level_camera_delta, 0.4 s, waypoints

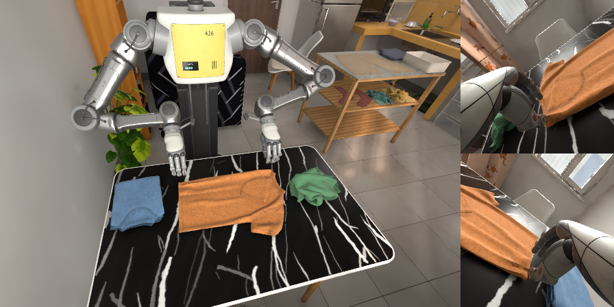R -169 641 599, 6 96 -26, 22 -26 -94, 30, tips 15 27 134, 25 74 135, 6 74 135, -11 74 131. L 189 641 684, 6 97 -25, -22 26 94, 30, tips 15 -27 134, 25 -74 135, 6 -74 135, -11 -74 131. Base. Camera 1461, 3 67 74, 100 -4 0

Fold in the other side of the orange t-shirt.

R504467505510500503499t500500500i500501500m500500500 L499468503509500502501t500500500i500500500m500500500 B500500500
